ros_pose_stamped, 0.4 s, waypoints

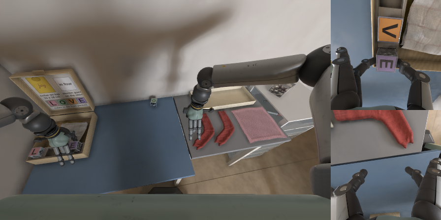R 499 -137 948, -3 6 -100, -99 -11 3, 90, tips 0 -54 145, 23 99 132, 0 53 146, -23 103 129. L 379 486 914, -1 0 -100, 99 15 0, 41, tips 0 31 144, 23 -90 139, 0 -27 146, -23 -88 141. Base. Head 0 52. Camera 130 2 1546, 61 0 -79, 0 -100 0
right_pose: {position: {x: 0.4991, y: -0.1366, z: 0.9483}, orientation: {x: -0.744, y: 0.667, z: 0.033, w: 0.011}}
right_gripper: {position: 0.0896}
right_thumb: {thumb_x: 0.0000, thumb_y: -0.0541, thumb_z: 0.1451}
right_index: {index_x: 0.0230, index_y: 0.0994, index_z: 0.1320}
right_middle: {middle_x: 0.0000, middle_y: 0.0532, middle_z: 0.1461}
right_ring: {ring_x: -0.0230, ring_y: 0.1027, ring_z: 0.1287}
left_pose: {position: {x: 0.3791, y: 0.4860, z: 0.9143}, orientation: {x: -0.653, y: -0.757, z: 0.000, w: 0.003}}
left_gripper: {position: 0.0410}
left_thumb: {thumb_x: 0.0000, thumb_y: 0.0313, thumb_z: 0.1444}
left_index: {index_x: 0.0230, index_y: -0.0903, index_z: 0.1392}
left_middle: {middle_x: 0.0000, middle_y: -0.0274, middle_z: 0.1463}
left_ring: {ring_x: -0.0230, ring_y: -0.0876, ring_z: 0.1407}
base: {forward: 0.0000, left: 0.0000, turn_left: 0.000}
head: {pan: 0.000, tilt: 0.909}

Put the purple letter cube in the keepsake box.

right_pose: {position: {x: 0.4989, y: -0.1365, z: 0.9484}, orientation: {x: -0.744, y: 0.667, z: 0.033, w: 0.011}}
right_gripper: {position: 0.0901}
right_thumb: {thumb_x: 0.0000, thumb_y: -0.0538, thumb_z: 0.1450}
right_index: {index_x: 0.0230, index_y: 0.1033, index_z: 0.1282}
right_middle: {middle_x: 0.0000, middle_y: 0.0533, middle_z: 0.1462}
right_ring: {ring_x: -0.0230, ring_y: 0.1028, ring_z: 0.1286}
left_pose: {position: {x: 0.3791, y: 0.4859, z: 0.9079}, orientation: {x: -0.653, y: -0.757, z: 0.000, w: 0.003}}
left_gripper: {position: 0.0264}
left_thumb: {thumb_x: 0.0000, thumb_y: 0.0270, thumb_z: 0.1436}
left_index: {index_x: 0.0230, index_y: -0.0909, index_z: 0.1390}
left_middle: {middle_x: 0.0000, middle_y: -0.0194, middle_z: 0.1443}
left_ring: {ring_x: -0.0230, ring_y: -0.0875, ring_z: 0.1408}
base: {forward: 0.0000, left: 0.0001, turn_left: 0.000}
head: {pan: 0.000, tilt: 0.910}
